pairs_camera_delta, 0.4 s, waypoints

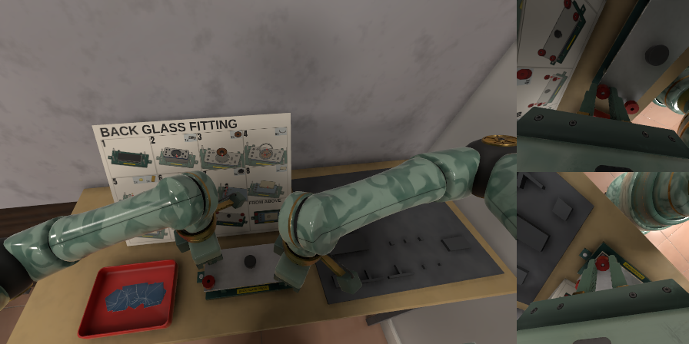R 74 207 463, 0 67 75, -50 65 -58, 22. L -108 179 489, 0 67 75, 41 68 -61, 22. Base. Head -7 49. Camera 547, 0 -66 -75

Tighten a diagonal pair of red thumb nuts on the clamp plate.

R: position x=+0 y=+0 z=+0 rotation rx=+0.2 ry=+24.1 rz=+26.6 grip=-22 | L: position x=+0 y=-1 z=+0 rotation rx=+0.1 ry=+24.1 rz=+26.4 grip=-22 | base forward=+0 left=+0 turn_left=+0.0
